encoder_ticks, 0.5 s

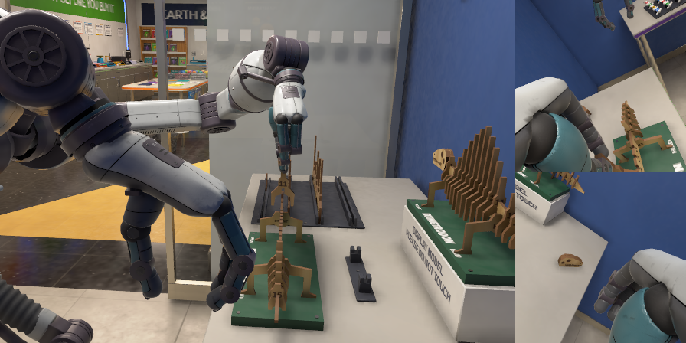R joints 123 87 -63 112 83 -79 24, 652 -519 248, 0 -1 -100, 100 0 0, 50, tips 22 23 153, 30 93 155, 6 94 154. L joints 125 30 -65 92 101 -75 -14, 752 -52 261, 1 -6 -100, -21 98 -6, 0, tips 21 -46 153, 25 -68 155, 9 -56 78. Torso joints 282. Base. Camera 754 -917 489, -6 96 -28, 100 7 1
3452,3037,1329,3318,2992,1148,2327,50,22,23,153,30,93,155,6,94,154,3471,2385,1309,3100,3193,1192,1889,0,21,-46,153,25,-68,155,9,-56,78,282,0,0,2048

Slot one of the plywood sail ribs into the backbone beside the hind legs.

3451,3037,1328,3319,2992,1151,2328,50,22,23,153,30,94,155,6,94,154,3436,2308,1269,3086,3133,1253,1908,0,22,-53,151,26,-61,153,9,-56,78,284,0,0,2048
